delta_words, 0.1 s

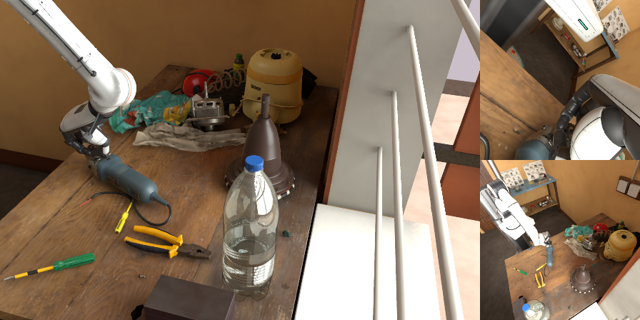R -379 687 1011, 10 96 27, -93 -1 37, 0, tips 24 56 155, 27 77 156, 9 62 92, -14 58 82, -30 58 75. Base. Camera 1511, 2 56 83, 100 -3 0

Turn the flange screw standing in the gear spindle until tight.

R up 1 tipaway 0t501503499i500497499m500500499r500500499l501500499 B500500500
